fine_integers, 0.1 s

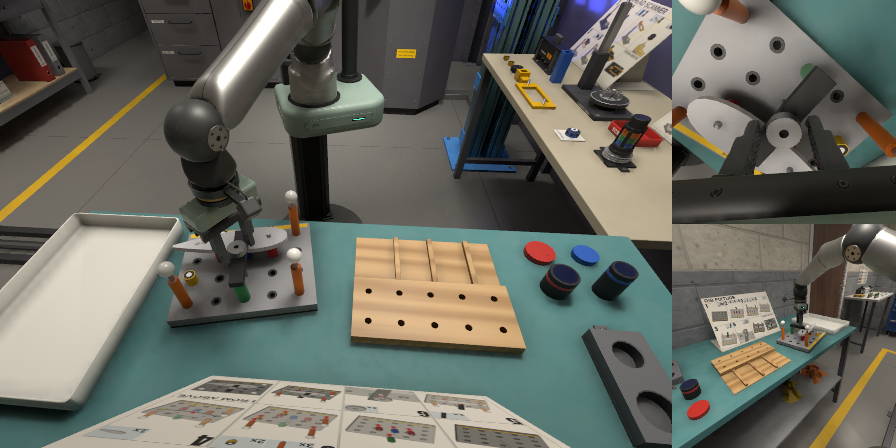R 626 -277 105, 0 0 -100, 58 -82 0, 44. Base. Camera 1044 -209 538, -69 19 -70, 27 96 -1
62638,-27695,10523,29906,9491,-6,4421,0,0,0

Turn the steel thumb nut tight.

62627,-27661,10451,26720,16436,5,4421,-2,1,-4
